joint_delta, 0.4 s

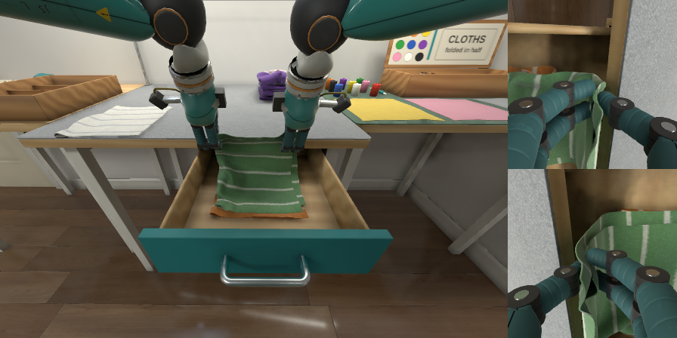R joints 91 45 -81 101 51 -73 -96, 562 -79 786, 43 0 -90, -90 1 -43, 0, tips 0 -9 146, 12 3 147, -12 3 148. L joints 89 47 -78 102 -129 74 81, 565 90 793, 44 0 -90, 90 -1 44, 0, tips 0 11 145, 12 -6 146, -12 -5 147. Torso joints 426. Base. Head 0 35. Camera 190 0 977, 82 0 -57, 0 -100 0

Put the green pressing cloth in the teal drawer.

R484502490529462495535500t500518491i500487493m500485493 L482502492534462510537500t500485493i500512494m500512494
